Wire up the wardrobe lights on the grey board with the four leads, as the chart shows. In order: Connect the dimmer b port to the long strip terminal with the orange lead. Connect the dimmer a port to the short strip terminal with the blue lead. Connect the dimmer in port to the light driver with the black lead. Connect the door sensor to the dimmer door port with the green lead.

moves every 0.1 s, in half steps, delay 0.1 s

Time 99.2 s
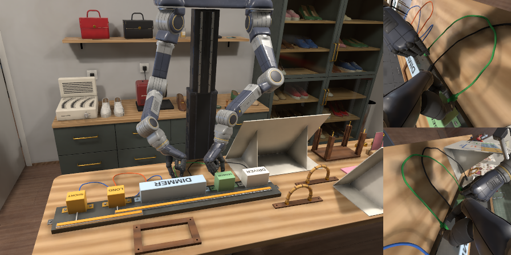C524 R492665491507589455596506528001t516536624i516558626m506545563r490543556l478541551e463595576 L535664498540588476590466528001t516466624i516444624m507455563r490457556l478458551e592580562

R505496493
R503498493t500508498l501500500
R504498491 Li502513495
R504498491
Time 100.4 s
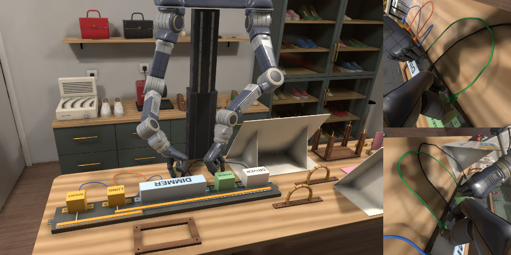C524 R493664487508589455595506530000t517536624i516558626m506545563r490543556l478541551e461594571 L535664498540588476590466528001t516466624i516444624m507455563r490457556l478458551e592580562

R498498509500500500500e495500505
R499498513t499515495i503484495l500501499
R499498513t499510497i502489497
Rt499508497i501491497
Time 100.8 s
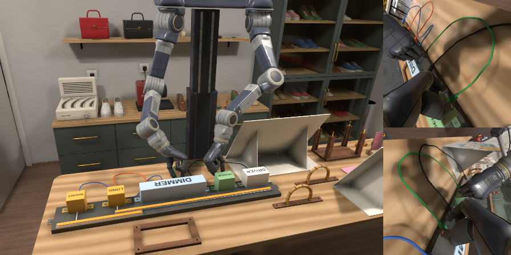C524 R493664488508589455595506530000t516536624i516558626m506545562r490543556l478542551e460594572 L535664498540588476590466528001t516466624i516444624m507455563r490457556l478458551e592580562

Ri501491497m500500501l501500501
hold
Rt501509498
hold
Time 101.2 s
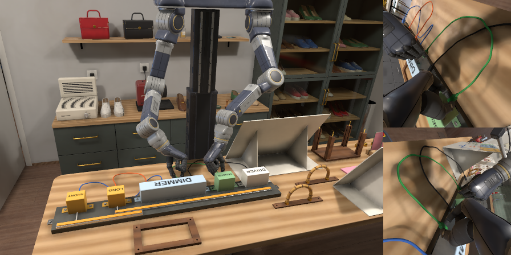C524 R493664489508589455595506530001t515535624i516558626m506545563r490543556l478542551e461594573 L535664498540588476590466528001t516466624i516444624m507455563r490457556l478458551e592580562

R500498502500506500500
R500498502500510500500
R502498500500508500500
R503500495
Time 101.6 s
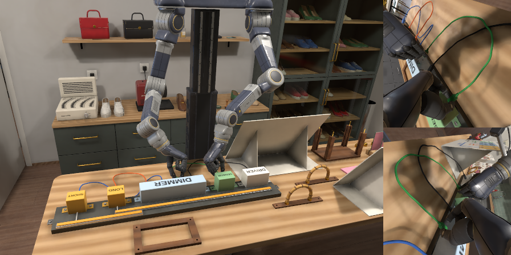C524 R493664489507589455596506526001t515535625i516558626m506545563r490543556l478542551e462595574 L535664498540588476590466528001t516466624i516444624m507455563r490457556l478458551e592580562

R505500493
R504498491
R504496491
R504496489t500510497i501490497l500499500
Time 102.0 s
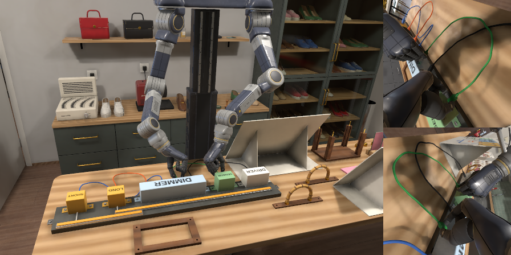C524 R493664487506589456597506525001t516535625i516558626m506545563r490543556l478542551e461594573 L535664498540588476590466528001t516466624i516444624m507455563r490457556l478458551e592580562

R502498489t500512496i502488496
Rt500514495i502486495
R502498498t500512496i502488496
Rt500513495i502486495
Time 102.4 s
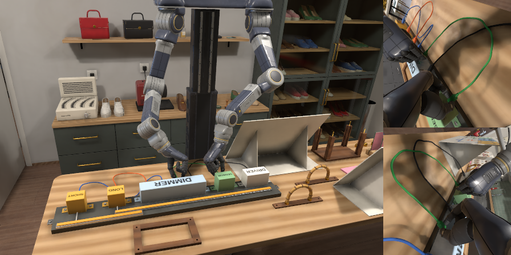C524 R493663486506589456597506525000t516536624i516558626m506545563r490543556l478541551e461594571 L535664498541588476590466528001t516466624i516444624m507455563r490457556l478458551e592580562

Rt501515495i503484494
R500500500t501517494i503482493l500501500 L502500502501500496500
R499500506 L501500504504498489500
R500500508 L499502504506498482500
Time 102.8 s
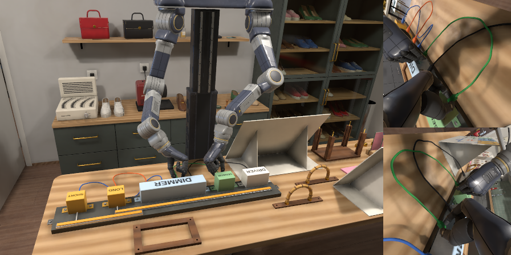C524 R493663486506589456597506525000t516536624i516558626m506545563r490543556l478542551e461594571 L535664498542588476589465528001t516466624i516444624m507455563r490457556l478458551e592580561

R499500506t501515494i503485494m500500499 L496504503509500474500
Rt500510497i502490497 L496506501510500469500
R501502504500500498500t500508497i501492497 L496504499510500469500t503486495i502512496
Rm500500501 L496500501508500478500t503487496i502510497
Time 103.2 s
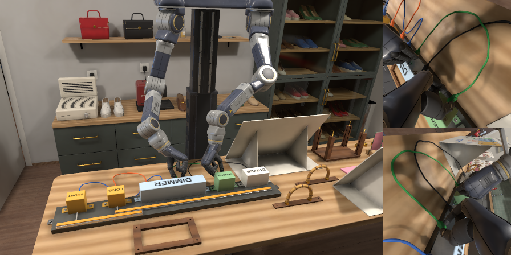C524 R493664486506589455597506525001t516536624i516558626m506545562r490543556l478542551e461594572 L535665498557580481581448526001t515466624i516444624m507455563r490457556l478458551e581576556

Ri501491497l501499500 L498498502504500489500t502489496i502509497
Lt501492497i501508497
Lt500495499i500506498
hold
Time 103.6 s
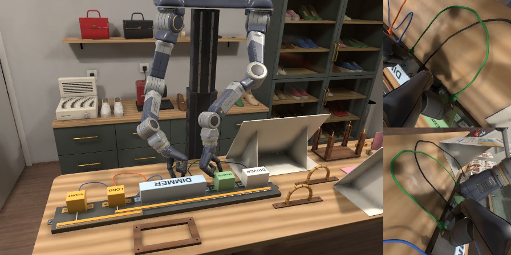C524 R493664487507589455597505525001t515536624i516558626m506545563r490543556l478541551e461594573 L535665498565574484575438524001t516465624i517443625m507455563r490457556l478458551e572573554

Lt501494498l500501501
Lt501493498
hold
hold
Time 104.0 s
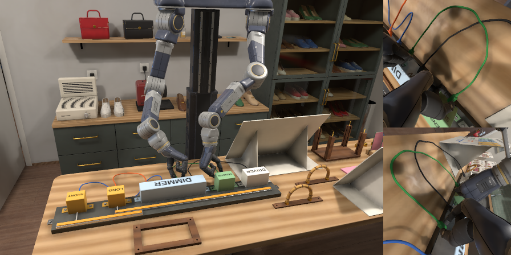C524 R493664487507589455597505525001t515536624i516558626m506545563r490543556l478541551e461594573 L535665498565574484575439524002t516466624i516443625m507455563r490457556l478459551e572573554

Rt501510497i502489496 L502496502509498502500t501492497i501508497
R502500502500500502500t501511497 L502496500515498505500t501491497
L500496500511498504500i501509497l501499500
Rm500500499
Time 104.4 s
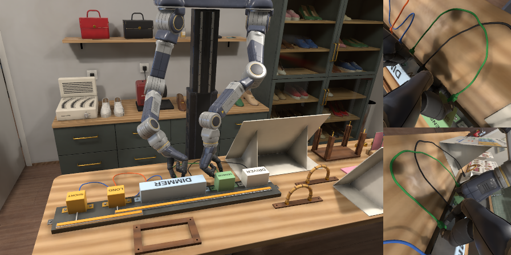C524 R493664487506589455597506525001t515536624i516558626m506545563r490543556l478541551e461594572 L535665498564576489576439521001t516466624i516443625m507455563r490457556l478459551e570572553

R502498500 L502498502
R504498497 L504500499
R503498495 L504498497
R503498495 L505498495
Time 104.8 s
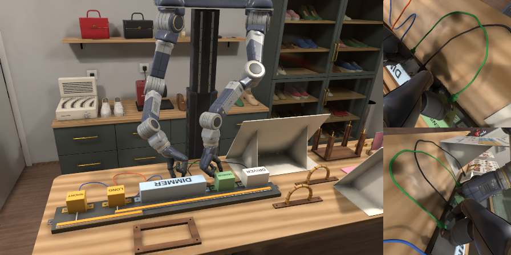C524 R493664486506589455597506525001t516536624i516558626m506545563r490543556l478541551e461594572 L534665498564577491576439520001t516466624i516443625m507455563r490457556l478458551e569571553

R503498493t500514496i502487496 L505500495t501490497i502510496
R502498491t500516495i502485495 L505500493t500487496i502512495
Rt500518493i503482493 L505498495t500485496i503514495
Rt500519493i503479492 Lt500483494i503516494
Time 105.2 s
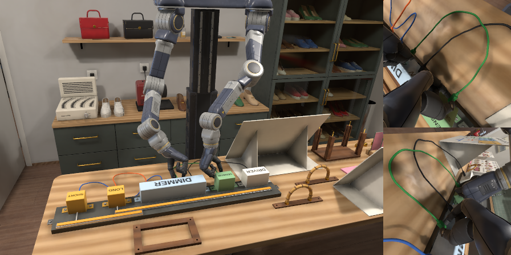C524 R494664486506589456597506525000t517537624i516559626m506545562r490543556l478541551e461594571 L534665497564576491576439520001t517466624i516444624m507455563r490457556l478458551e567571553

R503500495t500521491i504477490 Lt500481493i503518492
Rt501522491i505476490 Lt500479492i503521491
Rl500501500 Lt499480492
hold
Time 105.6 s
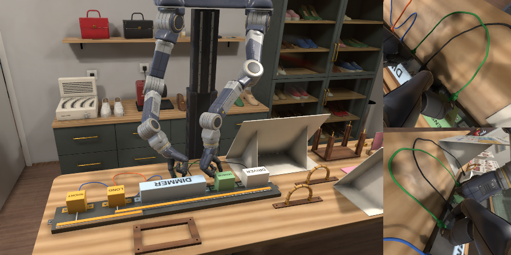C524 R494664485506589456597506525000t516537624i516558626m506545562r490543556l478541551e460593570 L534665497564577491576439520000t518465624i516443625m507455563r490457556l478458551e567571553

L506500499496504499500
L506498501489510496500
L505498503482514494500
L505500505478518490500
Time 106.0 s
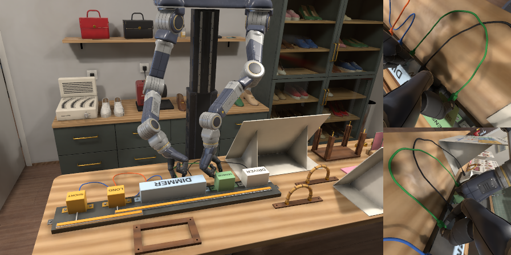C524 R494664485506589456597506525000t516537624i516558626m506545562r490543556l478542551e460593570 L534665497564575486576438519000t518464624i516443625m507455563r490457556l478458551e570572553

L505500503478520490500
L503500504478518492500
L502498502482514494500
hold
